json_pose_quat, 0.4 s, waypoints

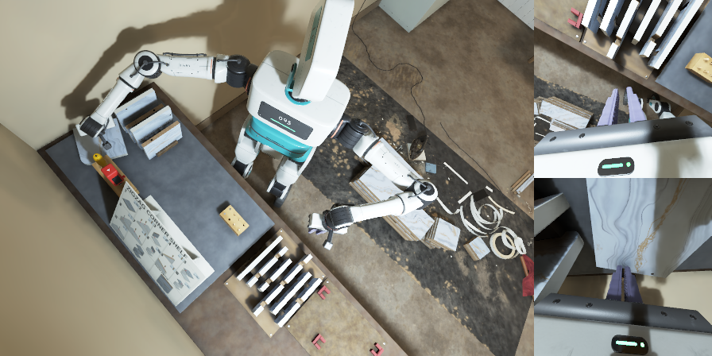R 373 -706 48, -34 -43 -84, 78 -62 0, 6. L 382 302 184, 0 0 -100, 30 -96 0, 19. Base. Camera 734 39 1317, -37 0 -93, -44 88 18
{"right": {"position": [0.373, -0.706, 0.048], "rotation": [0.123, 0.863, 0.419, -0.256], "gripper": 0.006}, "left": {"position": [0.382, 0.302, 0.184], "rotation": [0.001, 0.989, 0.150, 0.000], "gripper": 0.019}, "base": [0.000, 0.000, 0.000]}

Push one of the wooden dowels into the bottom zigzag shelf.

{"right": {"position": [0.373, -0.706, 0.046], "rotation": [0.121, 0.865, 0.416, -0.253], "gripper": 0.004}, "left": {"position": [0.383, 0.301, 0.184], "rotation": [0.000, 0.989, 0.146, 0.000]}}
